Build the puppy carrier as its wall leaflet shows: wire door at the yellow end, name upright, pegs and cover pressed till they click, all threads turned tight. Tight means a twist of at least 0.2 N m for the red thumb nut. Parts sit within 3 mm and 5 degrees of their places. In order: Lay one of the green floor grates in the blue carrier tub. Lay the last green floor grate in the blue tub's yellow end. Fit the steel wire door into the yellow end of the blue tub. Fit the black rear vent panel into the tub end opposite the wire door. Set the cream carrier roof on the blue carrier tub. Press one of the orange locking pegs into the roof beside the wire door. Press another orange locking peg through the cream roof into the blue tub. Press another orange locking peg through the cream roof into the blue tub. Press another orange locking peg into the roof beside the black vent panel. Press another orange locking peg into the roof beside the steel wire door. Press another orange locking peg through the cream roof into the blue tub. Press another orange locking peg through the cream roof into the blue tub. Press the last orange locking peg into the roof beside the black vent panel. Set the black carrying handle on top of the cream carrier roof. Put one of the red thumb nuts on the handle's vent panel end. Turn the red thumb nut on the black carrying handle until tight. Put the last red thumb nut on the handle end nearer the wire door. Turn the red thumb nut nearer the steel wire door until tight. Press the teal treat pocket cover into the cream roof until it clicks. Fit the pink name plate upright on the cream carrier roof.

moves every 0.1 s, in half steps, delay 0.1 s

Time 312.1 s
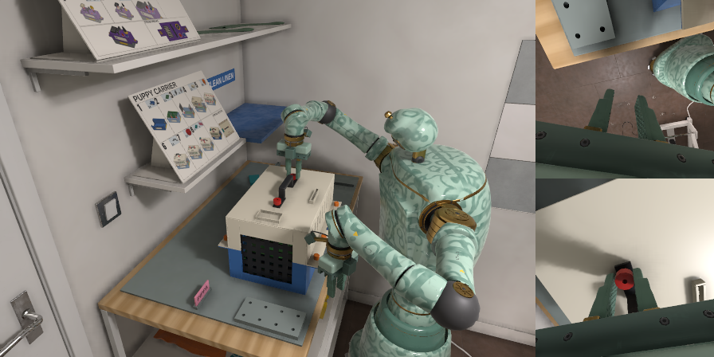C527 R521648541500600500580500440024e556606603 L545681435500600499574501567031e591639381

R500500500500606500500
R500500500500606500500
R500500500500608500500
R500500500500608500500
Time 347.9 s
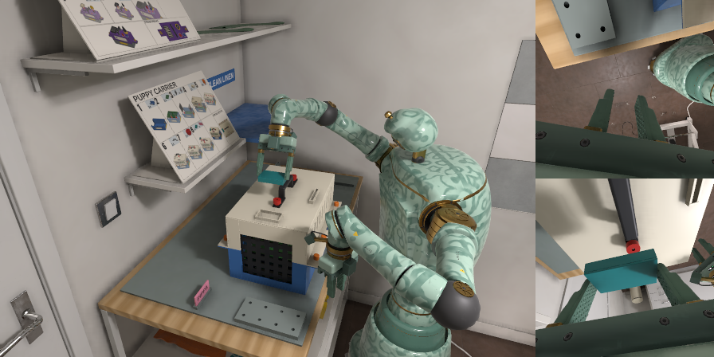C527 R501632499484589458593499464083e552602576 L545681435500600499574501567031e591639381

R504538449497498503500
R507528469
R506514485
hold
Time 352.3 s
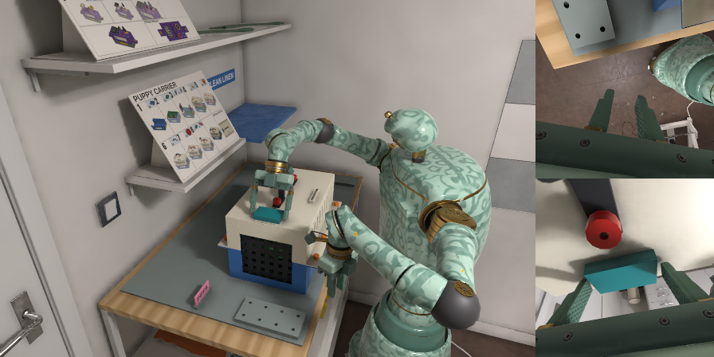C527 R499650480483589457593500464097e547612564 L545681435500600499574501567031e591639381

R500476500
R503454503
R507436510
R512434522502496499460
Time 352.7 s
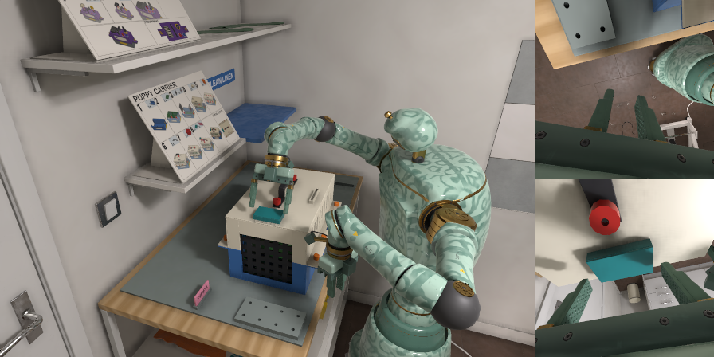C527 R499641481483589457593500464097e550608562 L545681435500600499574501567031e591639381

R524452559507492498460
R535474594510488501460
R542488612512486501474
R547492618515486500500
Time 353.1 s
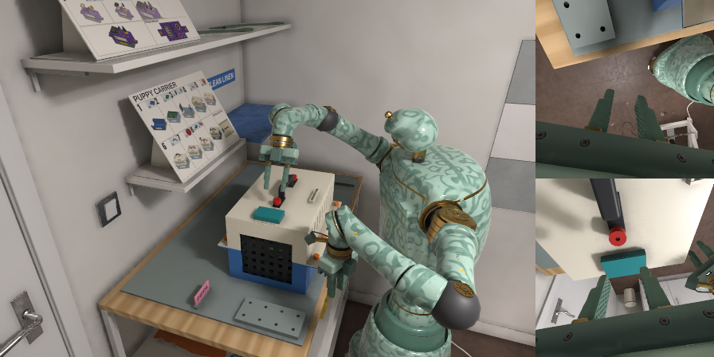C527 R505634498486591461596502472030e553601578 L545681435500600499574501567031e591639381

R547496618515486498500e532478599
R545500617515486498500
R545502617515486498500
R546502615515486498500
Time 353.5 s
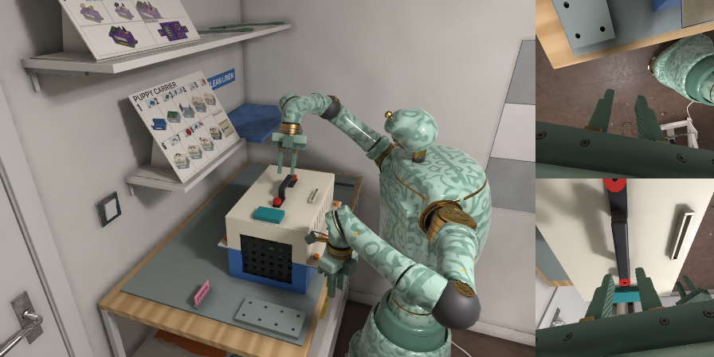C527 R515634523490595470598505482030e560598599 L545681435500600499574501567031e591639381

R546504615515486498500
R547508616515486498500
R548516614515486498500
R548524614515484498500
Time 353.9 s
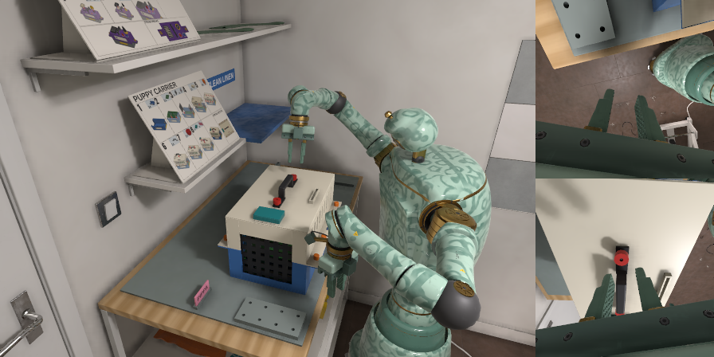C527 R525635548493597478600505493030e571600617 L545681435500600499574501567031e591639381

R549530612515484498500
R548538608515486498500e560524567
R547548603516486496500
R546558601516486496500e549554562
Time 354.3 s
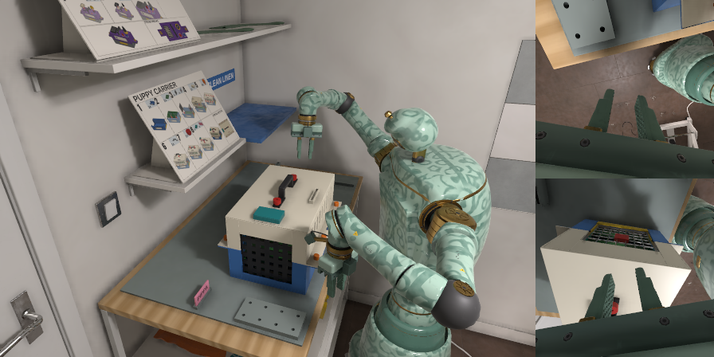C527 R535643571496599487600504505030e583606632 L545681435500600499574501567031e591638381

R544566598516486496500e545570561
R541568595514486496500e544574555
R539564586513486498500e543570544
R536558577513488498500e542564535
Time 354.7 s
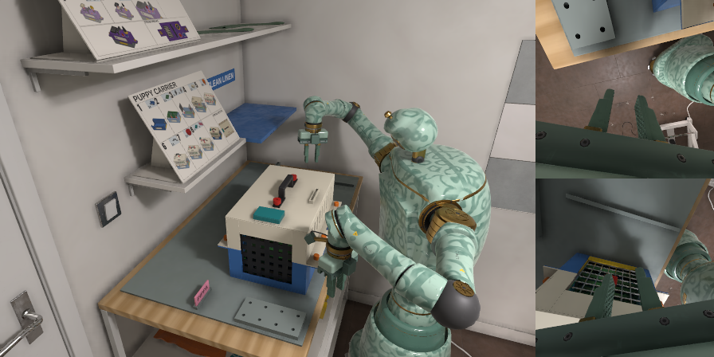C527 R544657591499600496599502516030e593622644 L545681435500600499574501567031e591639381

R527546558511492499500
R517530536507494498500
R508514517
R503504505
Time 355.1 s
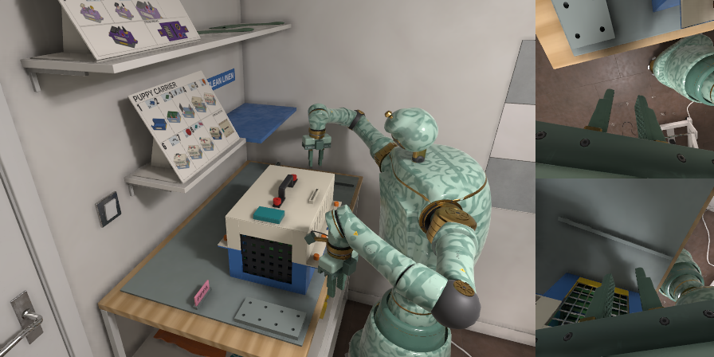C527 R548664600500600501598500521030e599629648 L545681435500600499574501567031e591639381

hold
hold
R502496501 L502494501
R502484501e500494500 L502484501e504490501
R504468501e500482500 L502468501e506474502
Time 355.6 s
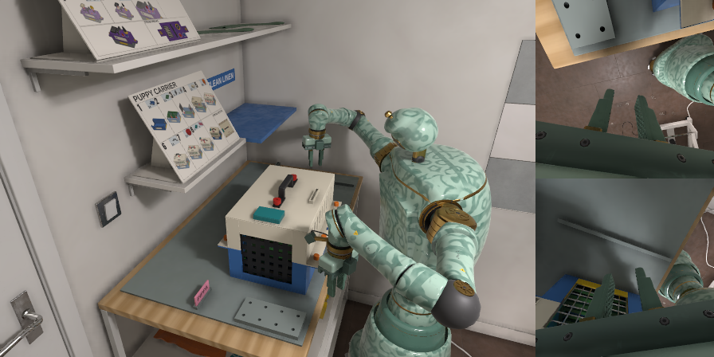C527 R549663600500600501598499520030e599629648 L545680435500600499574501567031e591638381

R504454501499500502500e501470498 L502454501499500502500e507458504
R504446499e499464498 L504446501e507452504
R500450500e499460498 L502448501e507452504
R498454499e499458496 L501454498e507454506
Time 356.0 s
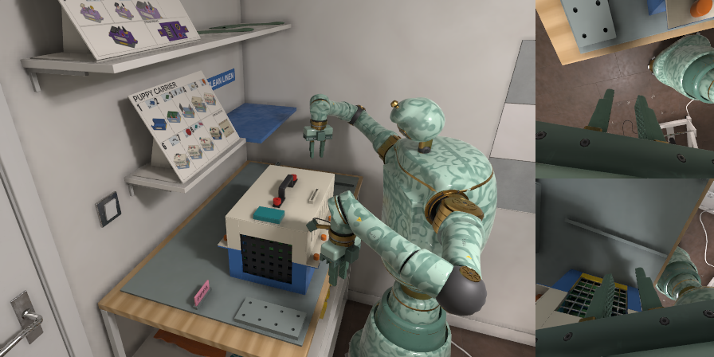C527 R549652600500600501598500520030e599621647 L545669435499600499574502567031e592628382

R500456500e501458496 L501458498e507456504
R502460501e501460496 L500460500e505456504
R502464501e501464498 L500462500e503460503
R500460500e499462498 L500460500e503458503
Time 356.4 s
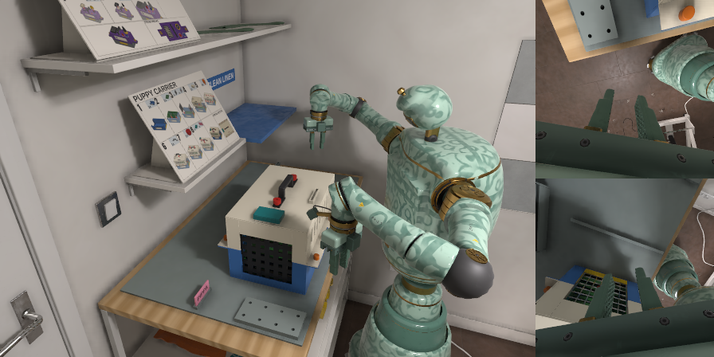C527 R549643600500600501598500520030e599612647 L545660435499600499574502567031e593618383

R498458499e499460498 L500460500e505454504
R498466499e501462498 L500466500501500498500e503456503
R500482500e501474498 L500480500e501470502
R500494500501500498500e498492499
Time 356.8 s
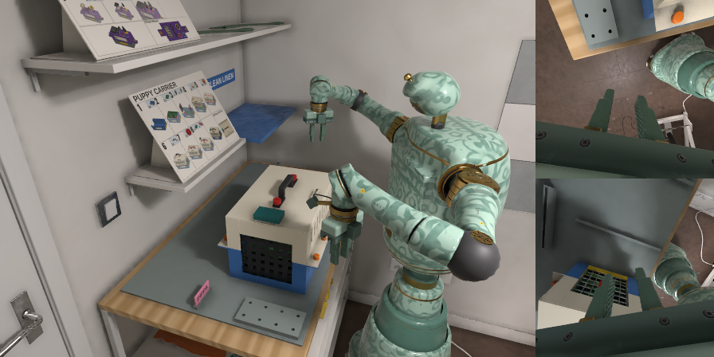C527 R549636600500600501598500520030e599605646 L545653435500600499574501567031e594609384

L500500500
hold
hold
hold
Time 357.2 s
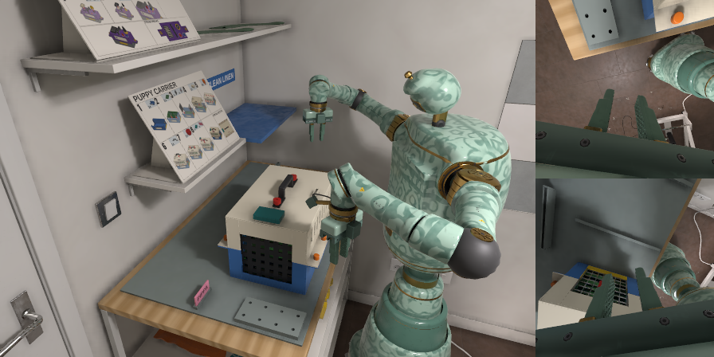C527 R549636600501600501598499520030e599605646 L545653435500600499574501567031e594609384

B500501499
B500505494
B500512486
L501500498 B500520477
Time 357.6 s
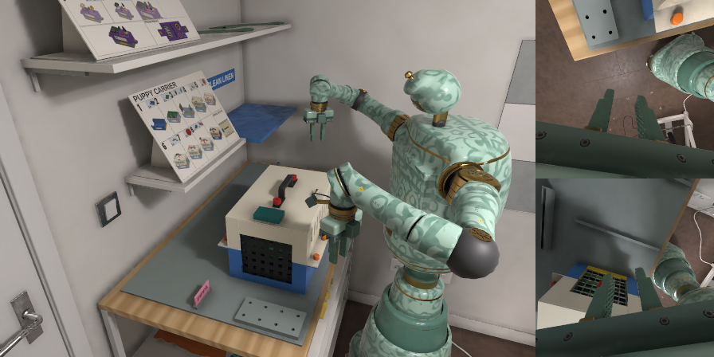C527 R550636600501600501598499518030e601605644 L543653435500600499575501566031e591609382

B500527469
B500534461
B501540454
B502545448
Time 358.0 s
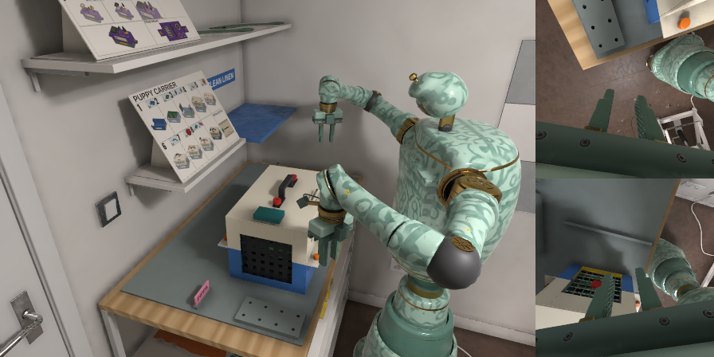C527 R561636595501600501600499507030e617605634 L535653432500600499582501557031e577609375

B502548444
B502551440
B502555437
B502556435
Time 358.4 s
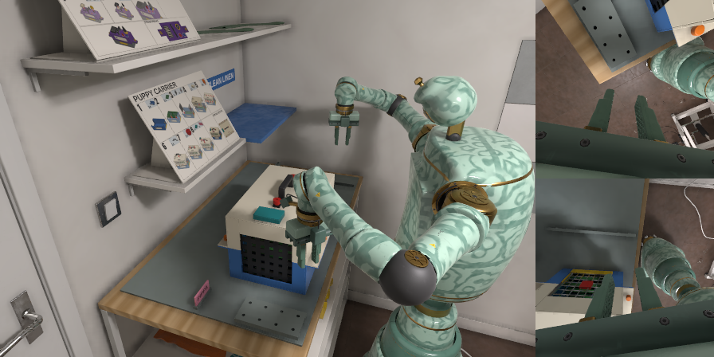C527 R576636586501600501599499489030e638605614 L521653431500600499591501541031e551609366

B502556435
B502556435
B502554437
B502552440
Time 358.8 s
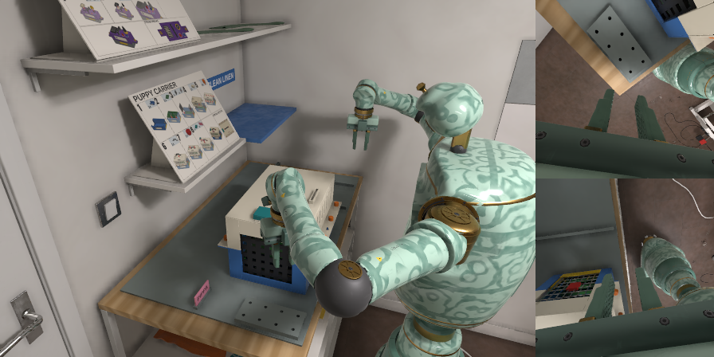C527 R591636572501600501595499470030e657605588 L506653431500600499598501522031e523609362

B502549443
B501545448
B501539455
B501534461
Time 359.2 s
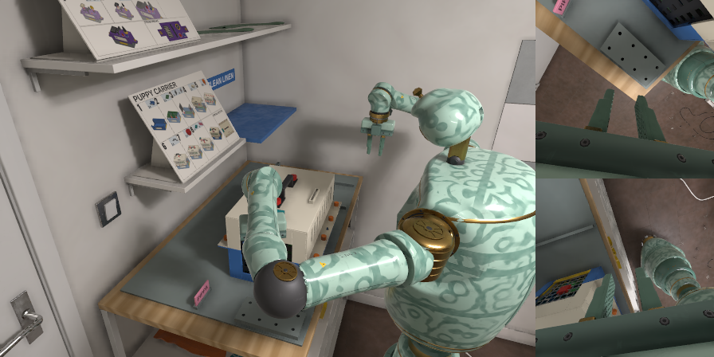C527 R600636560501600501589499455030e668605564 L494653434499600499600501506031e500609363

R501500502 B500527469
B500520476
B500512485
hold
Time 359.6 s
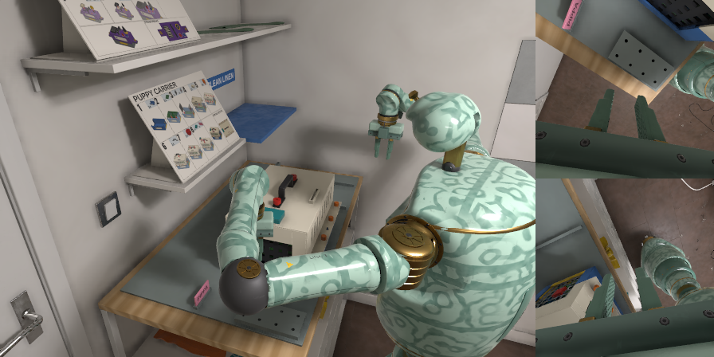C527 R604636554501600501586499448030e671605555 L488653435499600499600501499031e491609364

hold
hold
hold
hold
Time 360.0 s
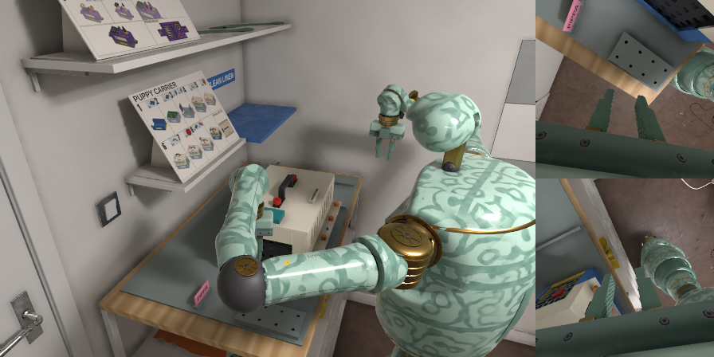C527 R604636554501600500585499448030e672605553 L489653436499600499600501499031e489609365

hold
hold
L485516508500504500500
L468534518500508500500
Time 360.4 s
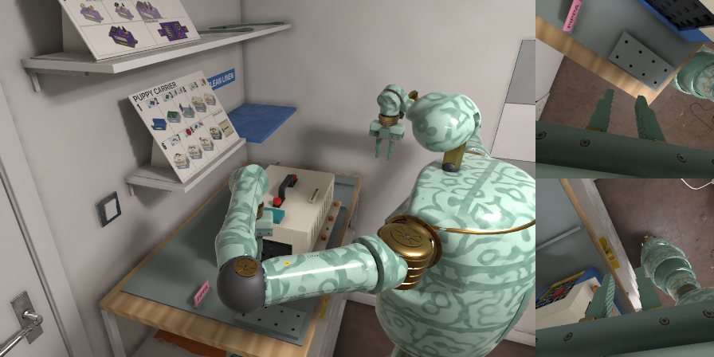C527 R604636554501600500585499448030e672605553 L487654437499600499600501498031e489610365

L445556530500514500500
L429572542500518500500
L422582546500520500500
L418584545502522501500
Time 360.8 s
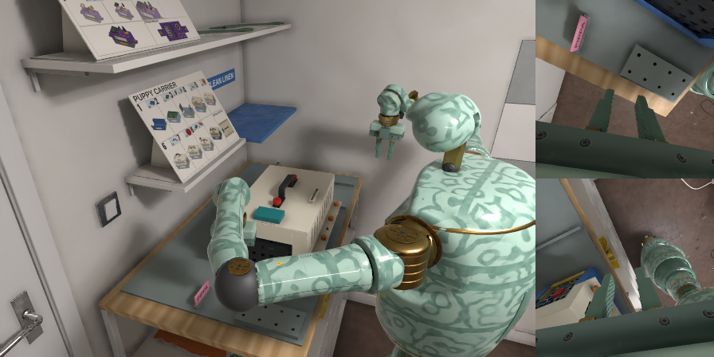C527 R604636554501600501585499448030e672605553 L475667444500600499599500487031e487616372

L418584545502522501500
L421582544501520502500
L428576541501518502500
L437566536501516502500
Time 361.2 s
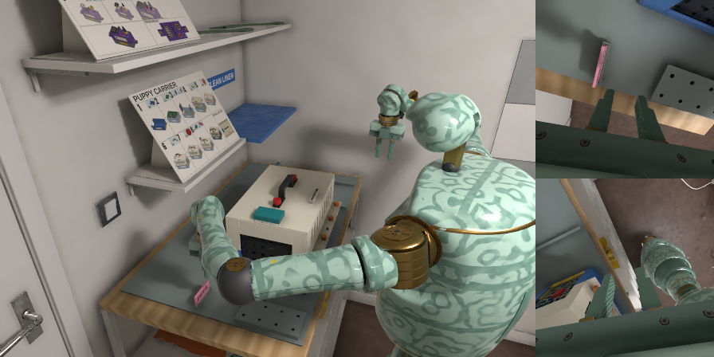C527 R604636554501600501585499448030e672605553 L456687455501600499596499470031e486629389

L453550526501514502500
L470530516501508502500
L485512508501504502500
hold
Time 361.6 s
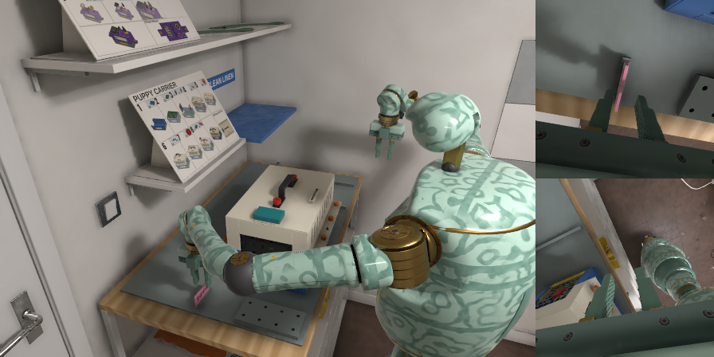C527 R604636554501600501585499448030e672605553 L449695459500600499593499464031e487633399

hold
hold
L500512500
L498524499
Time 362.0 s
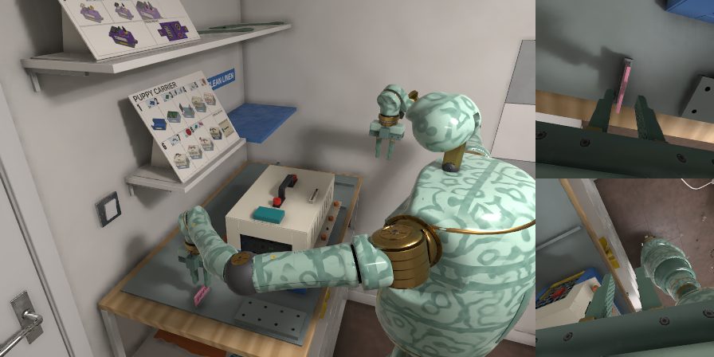C527 R604636554501600500585499448030e672605553 L449696459500600500593500464031e487633399

L498534499
L498536499
L498530499
L498518499
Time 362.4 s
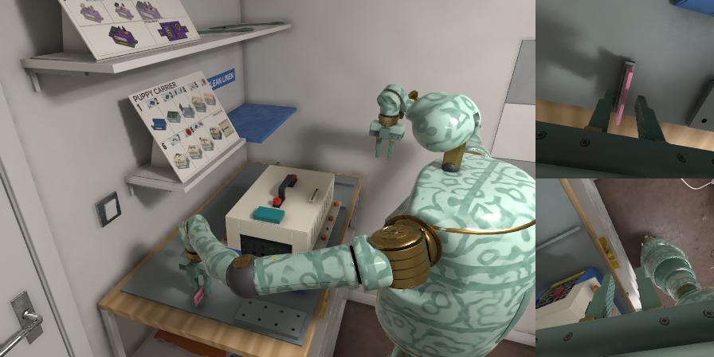C527 R604636554501600500585499448030e672605553 L448703459500600500593500464031e489637400

L500510500502500501500
L500504500
hold
hold
L501500498500500500470
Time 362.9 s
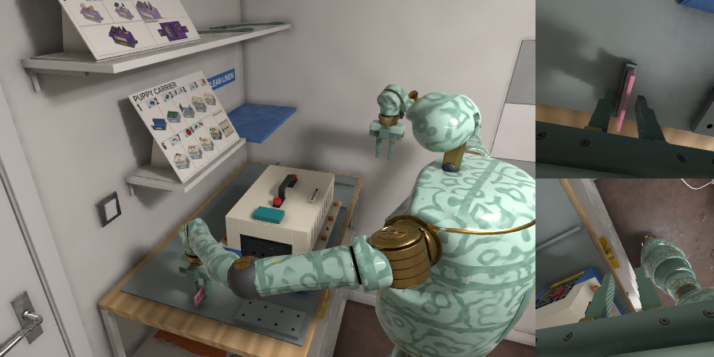C527 R604636554501600500585499448030e672605553 L448705460500600501593500464031e489638400

hold
hold
L500498500
hold
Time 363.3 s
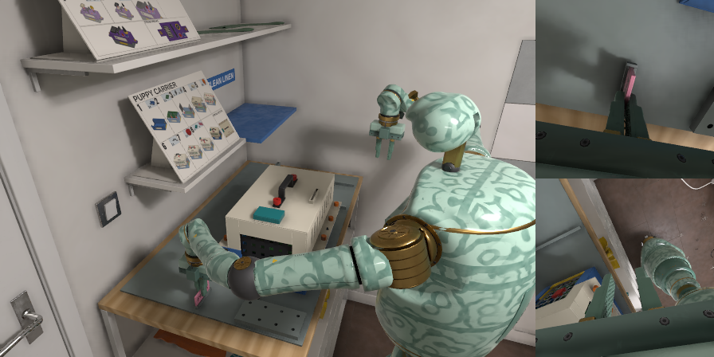C527 R604636554501600500585499448030e672605553 L448705459500600501593500464004e489638400

hold
hold
L501480498
L504456499498498499500
L519434499
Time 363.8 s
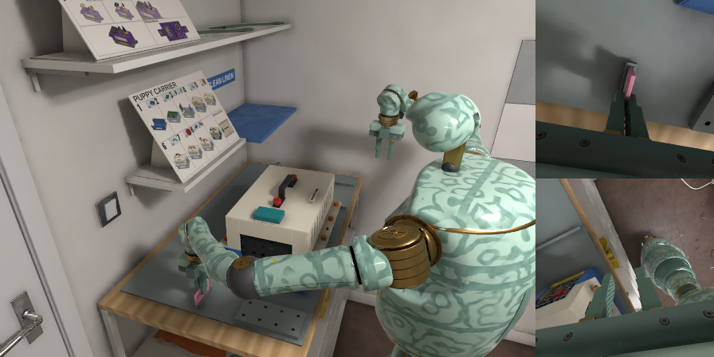C527 R604636554501600500585499448030e672605553 L448700459500600500593500464004e488636399

L537418500
L552402499
L563392500
L565388500e491434474
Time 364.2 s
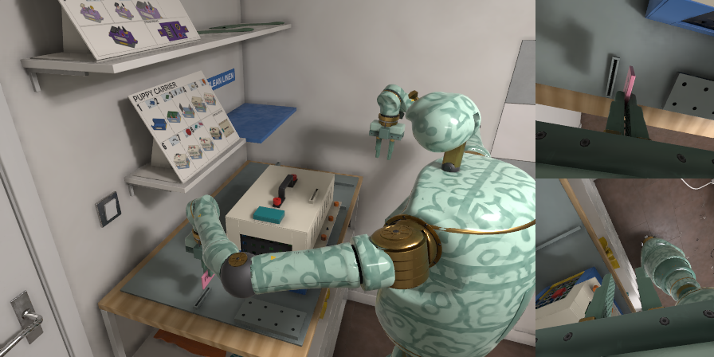C527 R604636554501600500585499448030e672605553 L458680459499600500593501464004e486627392

L566386501e494428479
L569386499e498434487
L569386499
L570390504
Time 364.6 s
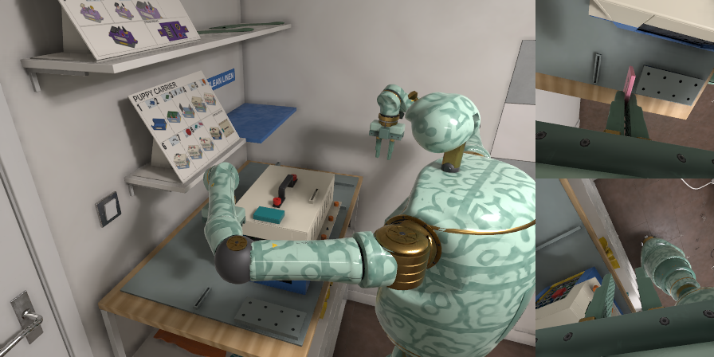C527 R604636554501600500585499448030e672605553 L473656459499600500593500464004e485612388

L574392511
L580406525
L588422542
L594450563
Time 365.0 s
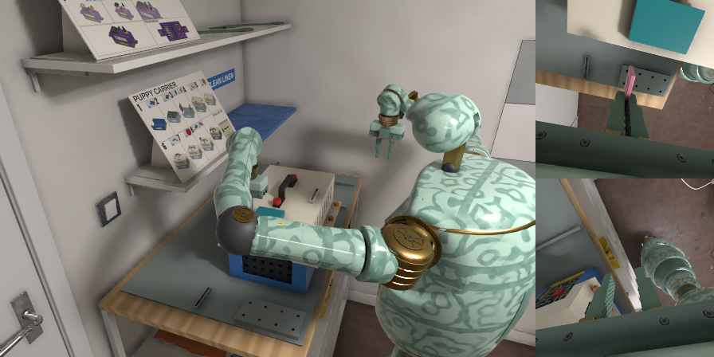C527 R604636554501600501585499448030e672605553 L490636464500600499593500465004e487597394

L598474577
L598490585502500499500
L595496590
L592502591e535494600
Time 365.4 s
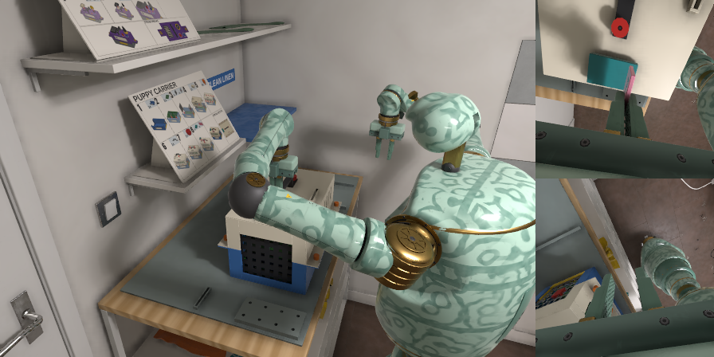C527 R604636554501600501585499448030e672605553 L511632482500600499594500465004e493589413

L590508593
L584514589504500499500
L576518581
L565520569
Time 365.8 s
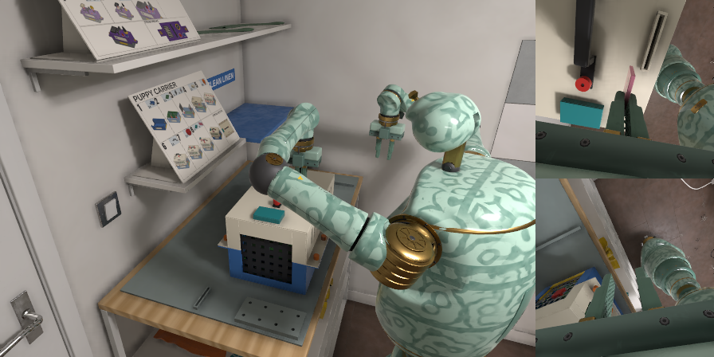C527 R604636554501600501585499448030e672605553 L529635500500600499594500465004e503590433

L552520557
L541518545
L528512531
L514506515
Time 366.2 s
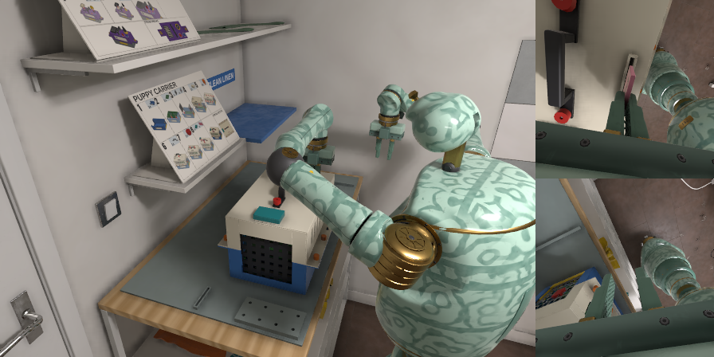C527 R604636554501600500585499448030e672605553 L538639510500600500594500465004e511592443

L505502504
hold
hold
L496504501511500497500
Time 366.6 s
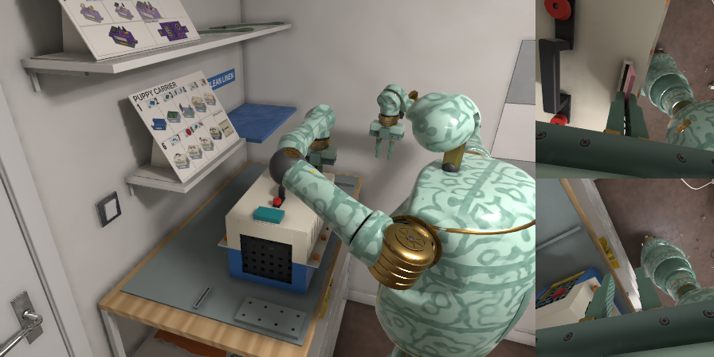C527 R604636554501600500585499448030e672605553 L539639511500600501594500465004e511592444

L491508502521500492500
L492504498517500492500
hold
hold
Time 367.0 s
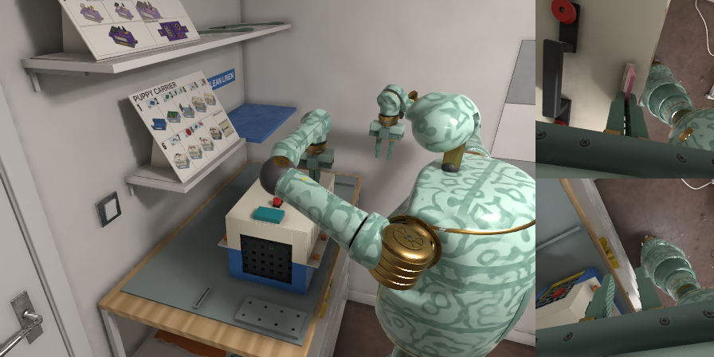C527 R604636554501600500585499448030e672605553 L537640511504599511594500465004e506596439

hold
hold
hold
L499500498
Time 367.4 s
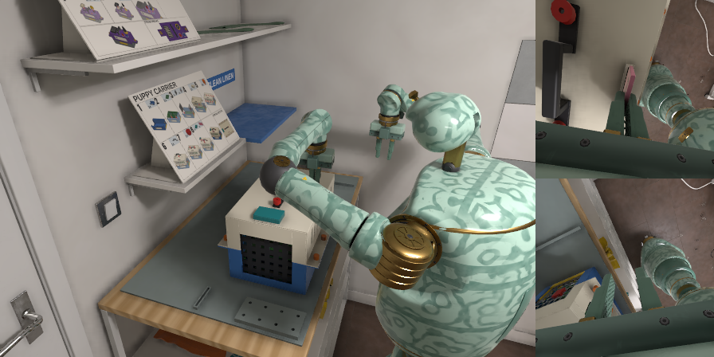C527 R604636554501600500585499448030e672605553 L538640511504599511594500465004e506596440

hold
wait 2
L502500499
L504500499499502502500
L502508501
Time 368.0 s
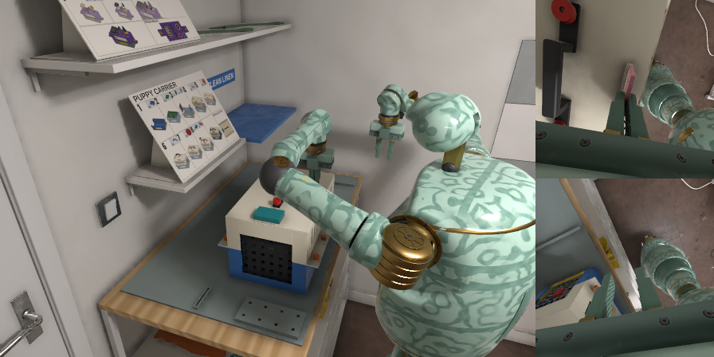C527 R604636554501600500585499448030e672605553 L538640511504599511594500465004e506596440

L500516500
L498514493
L497506489
L498502493491500504500
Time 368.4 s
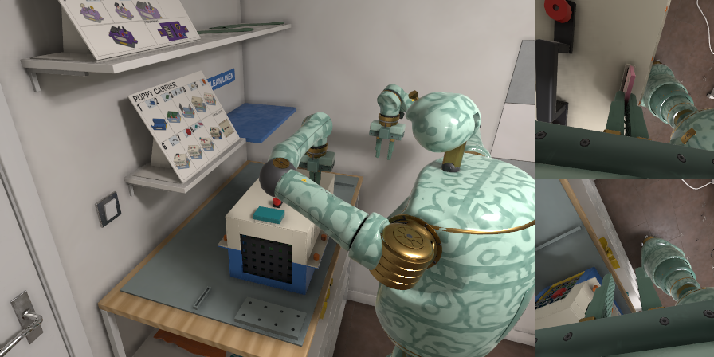C527 R604636554501600500585499448030e672605553 L538643510504599511593500464004e505597439

L500504500481500507500
L503504503484500506500
L502502501
L500500500
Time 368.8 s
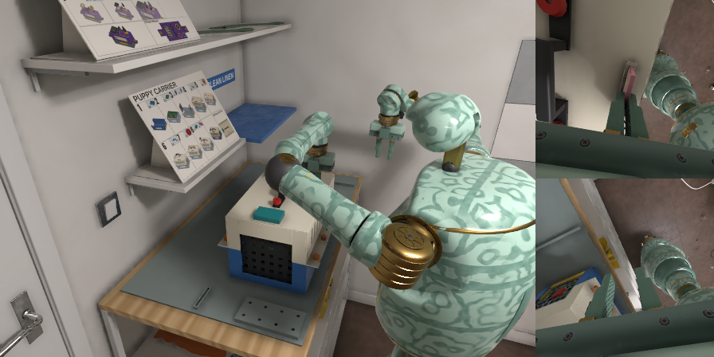C527 R604636554501600500585499448030e672605553 L538644511500600501593500464004e509595443

L500500500502500501500
hold
hold
hold
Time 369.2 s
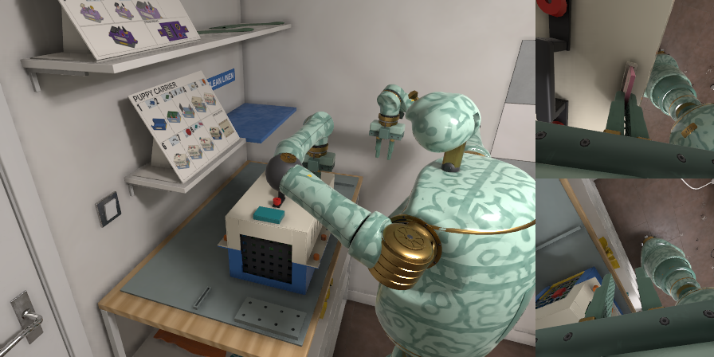C527 R604636554501600500585499448030e672605553 L538644511500600501593501464004e509595443

hold
L501506498
L501512498
hold
L500506500501498498500
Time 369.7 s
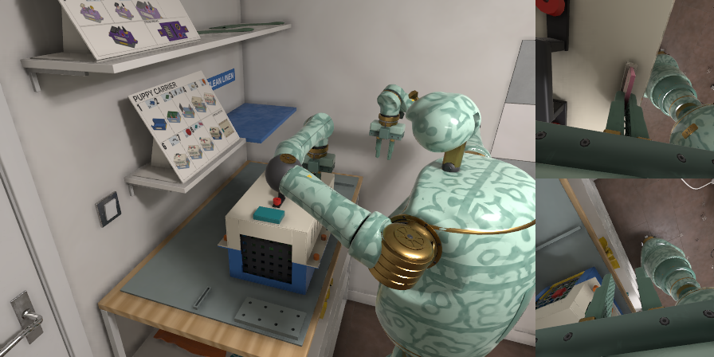C527 R604636554501600500585499448030e672605553 L538645511500600501593501464004e509596443

hold
L500506500501500498500
hold
hold
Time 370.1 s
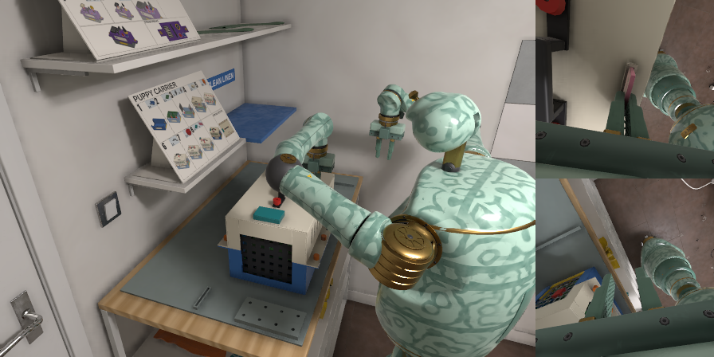C527 R604636554501600500585499448030e672605553 L538645511501600501594500465004e509596444

L501502498
L501500498502500501521
hold
hold
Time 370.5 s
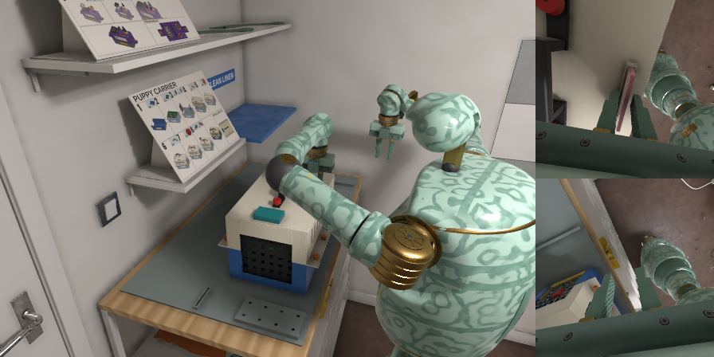C527 R604636554501600500585499448030e672605553 L538645511500600501593500465025e509596443

hold
L500494500
L500476500
L502454499500500500503
L505432497
